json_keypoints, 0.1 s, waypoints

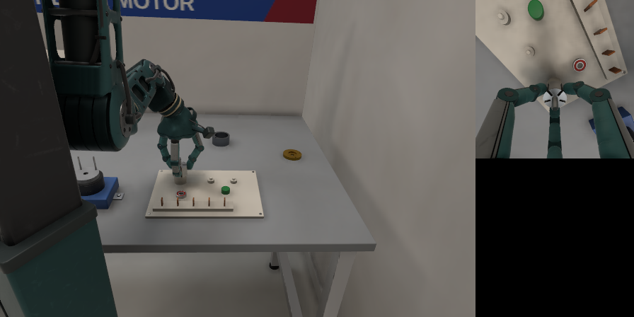R 292 53 56, 0 1 -100, -86 52 0, 33, tips 0 -24 152, 21 12 152, -22 13 152. Base. Camera -257 -414 485, 76 42 -49, 50 -87 4
{"arm": {"points": [292.3, 52.7, 175.9, 314.7, 39.7, 55.8, 269.5, 66.9, 56.0], "thumb": [0.0, -24.1, 152.4], "index": [21.4, 12.4, 152.2], "middle": [-21.8, 12.6, 151.8]}, "base": [0.0, 0.0, 0.000]}

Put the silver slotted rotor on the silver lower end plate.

{"arm": {"points": [287.4, 56.0, 206.6, 303.5, 46.9, 86.5, 270.9, 66.5, 86.7], "thumb": [0.0, -15.2, 148.8], "index": [11.1, 6.8, 147.8], "middle": [-11.9, 6.9, 147.4]}, "base": [0.1, 0.0, 0.000]}
